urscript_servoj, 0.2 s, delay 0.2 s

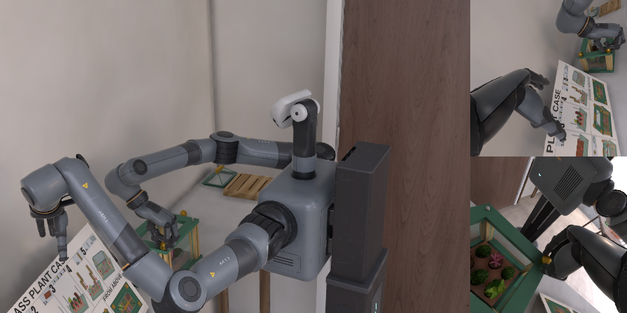R joints 103 3 -67 62 131 -109 -106, 396 181 171, 0 0 -100, -97 -24 0, 16, tips 16 29 123, 25 62 125, 6 61 124, -13 40 65. L joints 13 86 33 92 109 -103 -25, 449 500 333, 1 -1 -100, -76 64 -1, 96, tips 17 13 122, 29 -106 123, 6 -107 125, -18 -107 121. Torso joints 572. Camera -451 1290 1015, 44 -81 -39, -88 -47 -3
servoj([1.8017, 0.0591, -1.1742, 1.0844, 2.2936, -1.9007, -1.8473]) # right
rq_move(213) # right
set_thumb([0.016, 0.029, 0.123]) # right
set_index([0.025, 0.062, 0.125]) # right
set_middle([0.006, 0.061, 0.124]) # right
set_ring([-0.013, 0.040, 0.065]) # right
servoj([0.2269, 1.5048, 0.5802, 1.5991, 1.8995, -1.7979, -0.4412]) # left
rq_move(0) # left
set_thumb([0.017, 0.013, 0.122]) # left
set_index([0.029, -0.106, 0.123]) # left
set_middle([0.006, -0.107, 0.125]) # left
set_ring([-0.018, -0.107, 0.121]) # left
set_torso([0.572])

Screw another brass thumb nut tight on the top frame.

servoj([1.7439, 0.3110, -1.2148, 1.3883, 2.3428, -1.4748, -1.2972]) # right
rq_move(255) # right
set_thumb([0.022, 0.067, 0.105]) # right
set_index([0.023, 0.040, 0.116]) # right
set_middle([0.006, 0.042, 0.115]) # right
set_ring([-0.013, 0.040, 0.061]) # right
servoj([0.2263, 1.5040, 0.5803, 1.5985, 1.8989, -1.7978, -0.4423]) # left
